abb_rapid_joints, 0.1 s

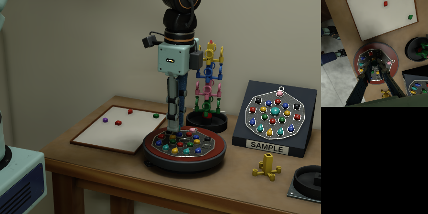R joints -1 40 -33 100 29 49 48, 492 -203 92, -1 1 -100, 100 -7 -1, 21. Torso joints 411. Base. Camera -563 -524 575, 88 30 -38, 33 -94 2
MoveAbsJ [-0.9,40.4,-33.4,100.0,28.6,49.0,48.1], vmax, fine, tool0;
g_MoveTo 20.8;
Set_torso [411.4];
Set_base [0.0,0.0,0.0];

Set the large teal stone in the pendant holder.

MoveAbsJ [1.8,42.0,-32.7,99.1,29.1,47.8,45.5], vmax, fine, tool0;
g_MoveTo 15.2;
Set_base [0.0,0.1,0.0];
